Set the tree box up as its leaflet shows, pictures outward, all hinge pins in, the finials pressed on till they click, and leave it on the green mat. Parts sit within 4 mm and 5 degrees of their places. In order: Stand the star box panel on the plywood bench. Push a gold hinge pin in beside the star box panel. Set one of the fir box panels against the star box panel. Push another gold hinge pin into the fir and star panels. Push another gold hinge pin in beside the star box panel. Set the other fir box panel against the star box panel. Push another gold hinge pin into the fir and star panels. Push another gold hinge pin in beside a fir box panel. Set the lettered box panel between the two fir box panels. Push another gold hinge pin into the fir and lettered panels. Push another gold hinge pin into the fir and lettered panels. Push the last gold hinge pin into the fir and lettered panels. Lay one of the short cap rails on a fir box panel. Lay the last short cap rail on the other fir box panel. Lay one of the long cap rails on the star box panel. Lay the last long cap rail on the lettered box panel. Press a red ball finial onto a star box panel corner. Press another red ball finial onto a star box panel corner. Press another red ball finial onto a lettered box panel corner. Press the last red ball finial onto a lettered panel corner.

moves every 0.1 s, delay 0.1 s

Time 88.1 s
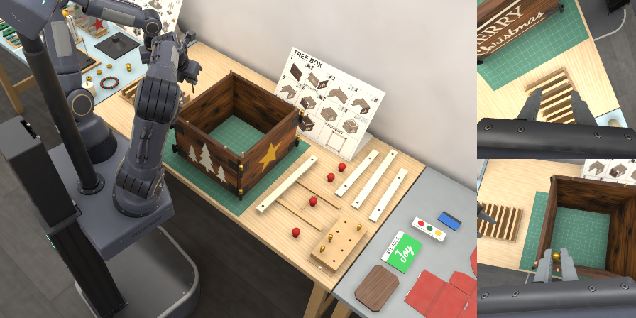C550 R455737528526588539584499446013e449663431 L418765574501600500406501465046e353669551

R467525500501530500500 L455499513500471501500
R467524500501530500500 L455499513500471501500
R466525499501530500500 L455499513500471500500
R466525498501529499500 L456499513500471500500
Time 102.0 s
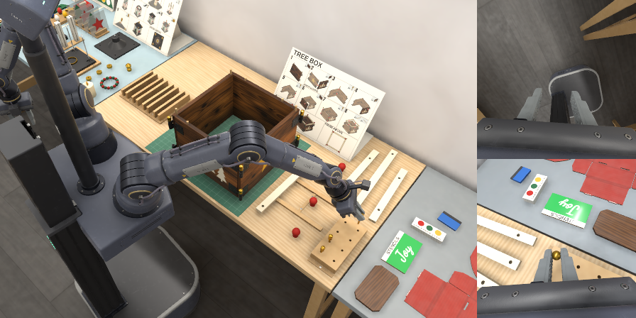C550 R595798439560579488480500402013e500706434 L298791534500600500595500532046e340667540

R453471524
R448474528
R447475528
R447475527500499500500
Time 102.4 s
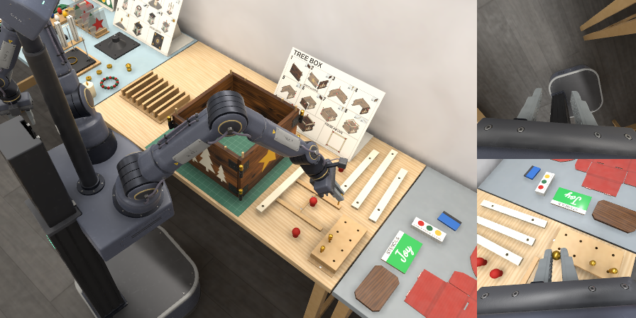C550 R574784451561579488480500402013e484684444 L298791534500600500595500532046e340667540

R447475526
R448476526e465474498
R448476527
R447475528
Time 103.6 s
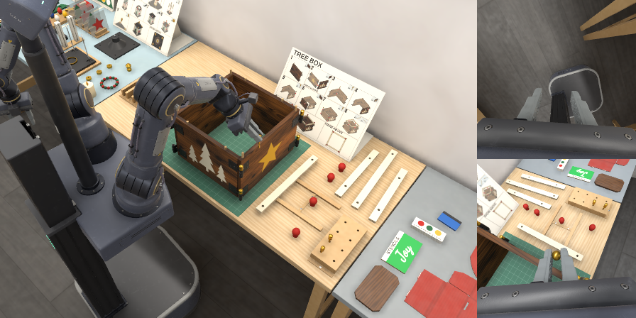C550 R511754485561579490482501402013e450664433 L298791534500600500595500532046e340667540

R447482529
R445486530
R444490530
R443495530500499500500
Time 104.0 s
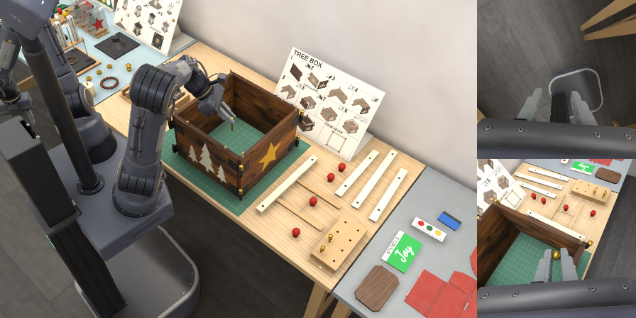C550 R486747499561578489482500402013e446662438 L298791534500600500595500532046e340667540

R443498530
R445499530
R444500530
R443500530
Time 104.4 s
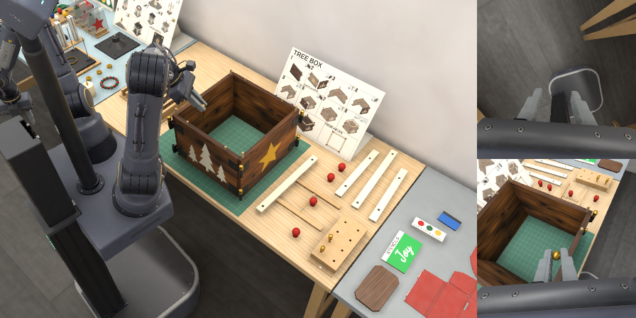C550 R465746511561578489483500401013e442662448 L298791534500600500595500532046e340667540

R444501529
R446502528500499501500
R446506528
R451518526
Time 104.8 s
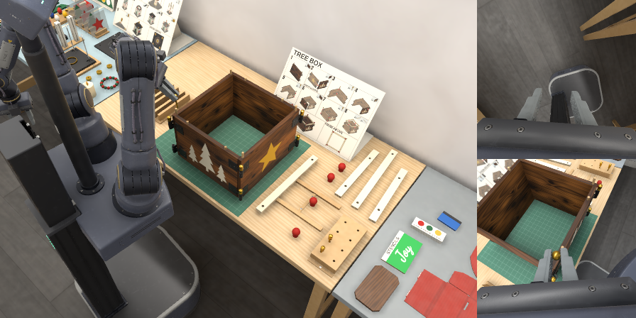C550 R441747524561579490484499401013e433664464 L298791534500600500595500532046e340667540

R459533522
R473548514501499500500
R487556507
R496561501
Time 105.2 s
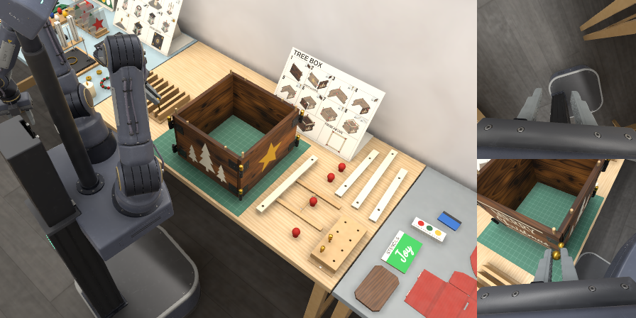C550 R426763533561578490485500401013e421671480 L298791534500600500595500532046e340666540

R499563499e490525532
R502557499
R505552498
R511538494
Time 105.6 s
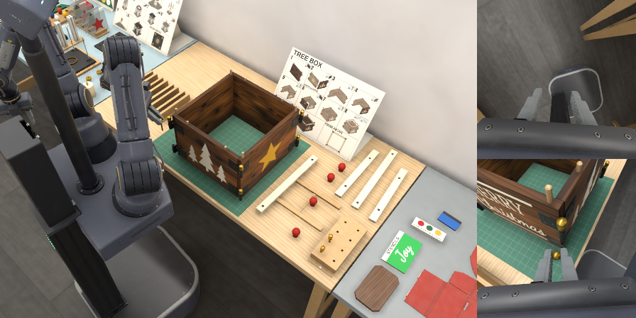C550 R426791533561578490485500401013e415684496 L298791534500600500595500532046e340666540

R517524491
R520512491
R519505492
R511501495
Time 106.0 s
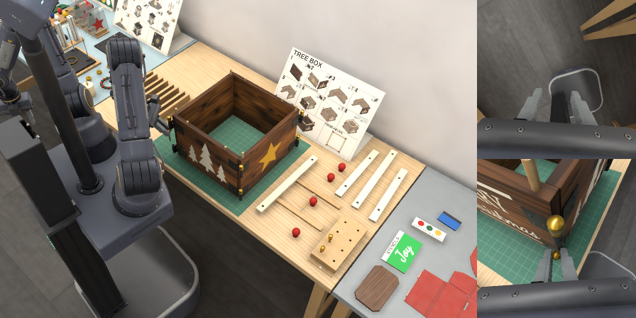C550 R433798530561579491485500401013e416686498 L298791534500600500595500532046e340666540

R504500497
hold
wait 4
R501499498
hold
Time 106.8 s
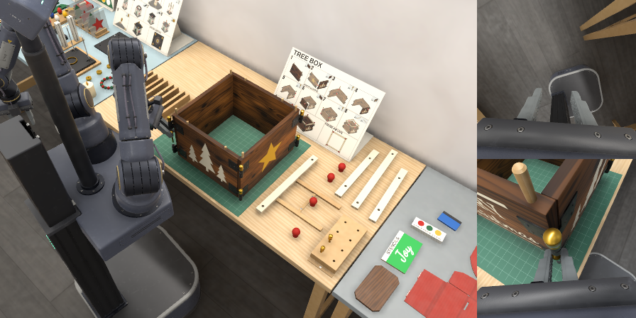C550 R434799529561579491485500401013e417686498 L298791534500600500595500532046e340666540

R501500499
hold
hold
R500504498499498501500
R499508498499498502500
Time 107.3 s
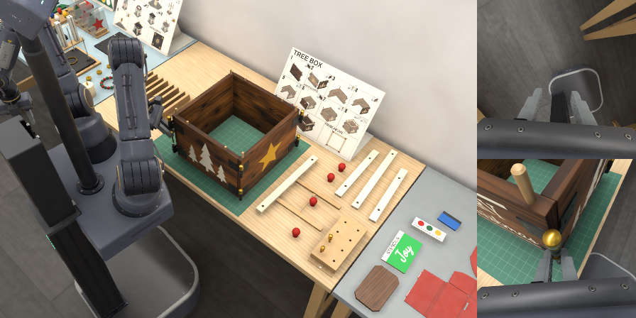C550 R435799529561579491485500401013e417686498 L298791534500600500595500532046e340666540

R500510498
R500508499
R500504499500499500500
hold
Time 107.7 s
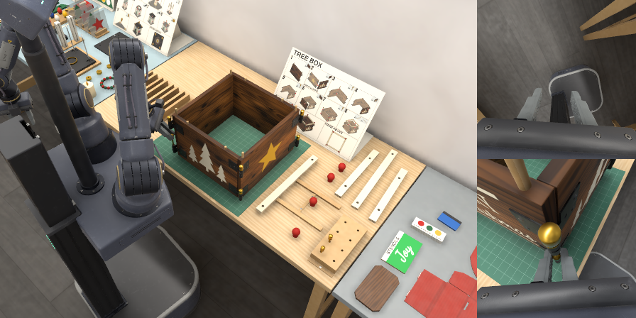C550 R435802529560580491487499401013e417688499 L298791534500600500595500532046e340666540

hold
hold
R500503499
R500507499
R500511499
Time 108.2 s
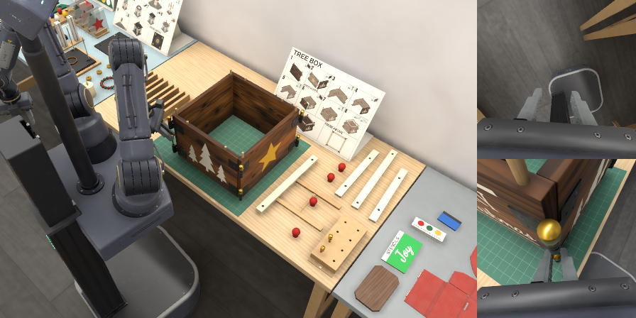C550 R434804529560580491487499401013e416689500 L298791534500600500595500532046e340666540

R500512499
R500513499e500510508
R500512499
R500511499
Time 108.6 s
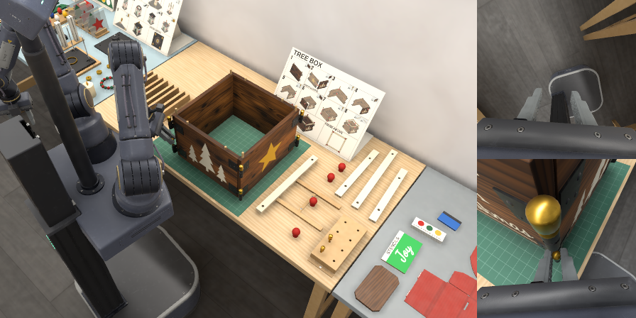C550 R434808529560579491487499401013e415692503 L298791534500600500595500532046e340666540

R500508499
hold
hold
hold
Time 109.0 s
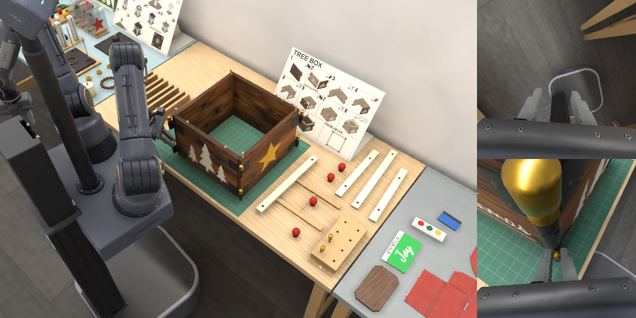C550 R434812529560580491487499401013e415694505 L298791534500600500595500532046e340666540

R500500499500500500517
hold
hold
hold
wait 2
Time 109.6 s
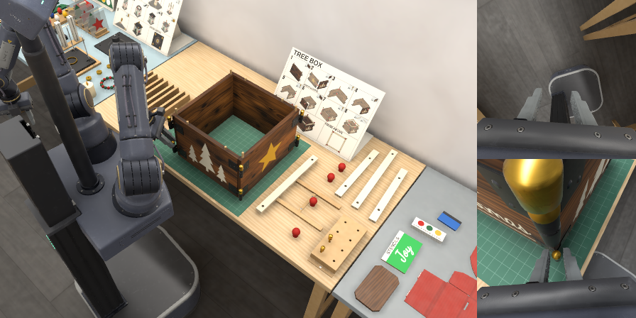C550 R434812529560579491487499401028e415694505 L298791534500600500595500532046e340666540

hold
R494494501
R484487505
R480475507500500502500
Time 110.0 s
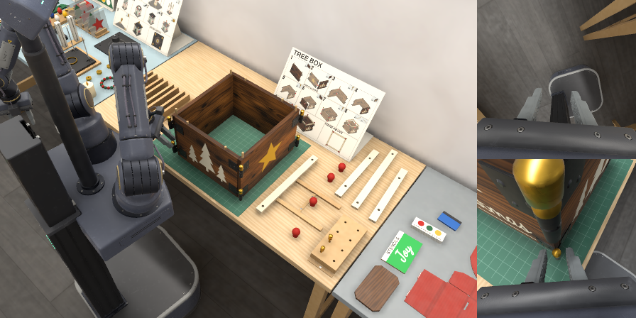C550 R431810530560580491487499401030e414693504 L298791534500600500595500532046e340666540

R482463506500500504500
R488451503501501506500
R494444500501501507500
R500440497501500508500e532465462
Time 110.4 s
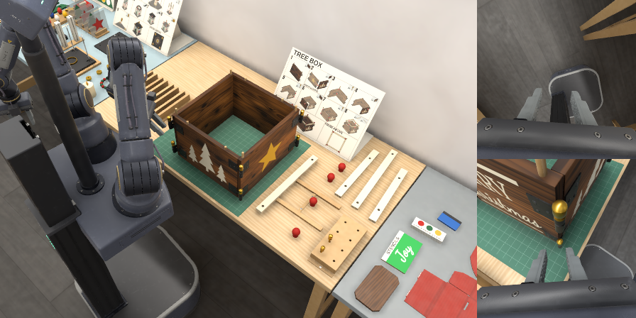C550 R426793532555583492487499401030e417685497 L298791534500600500595500532046e340666540

R504442494501500509500e534469460
R512447485501500510500
R522458473501500511500
R531474462501500510500
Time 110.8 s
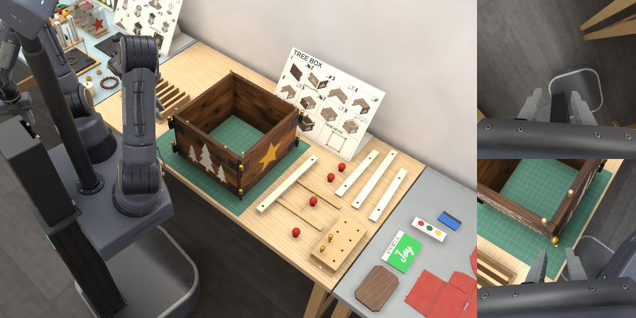C550 R429770527542590494488499401030e431671479 L298791534500600500595500532046e340666540

R536489457501501509500
R539498455501501509500
R539502454501500508500
R539504453501500508500
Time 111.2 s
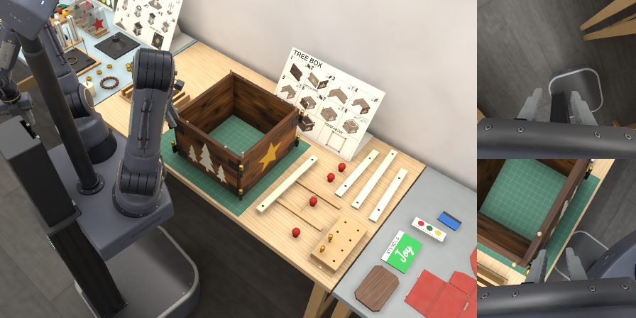C550 R444766509529596496487500401030e444664454 L298791534500600500595500532046e340667540

R538505454501500508500
R539506455501500508500
R538507455501501508500
R539508455501501508500
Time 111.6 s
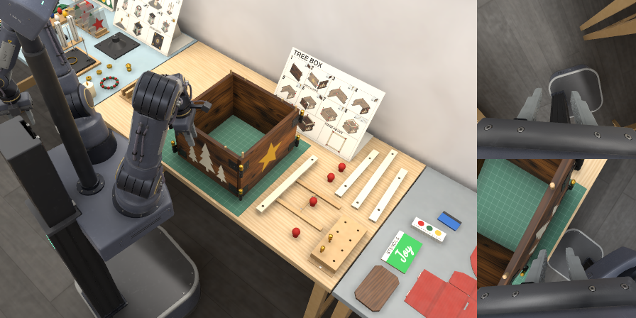C550 R460768490517599498487500401030e448663431 L298791534500600500595500532046e340667540

R538508455500500508500
R537508457500499508500
R533507462501499507500
R527505469501500505500
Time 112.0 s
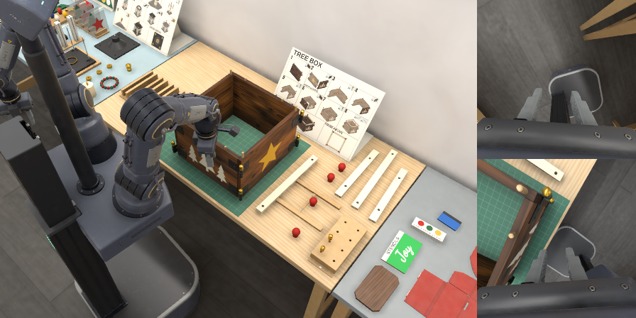C550 R477772469503600500487500401030e445665416 L298791534500600500595500532046e340667540

R519503478500500503500
R511501489
R504501495
hold
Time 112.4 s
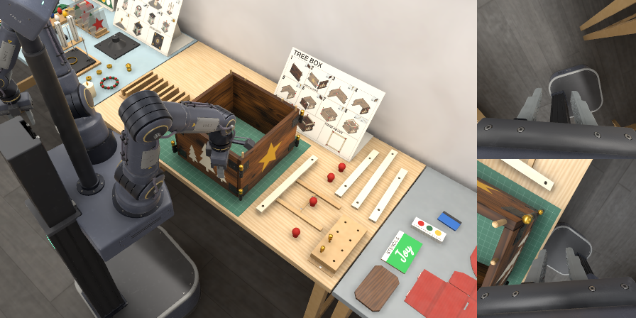C550 R483773463500600500487500401030e444665416 L298791534500600500595500532046e340667540

hold
hold
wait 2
R500500501500500501500
hold
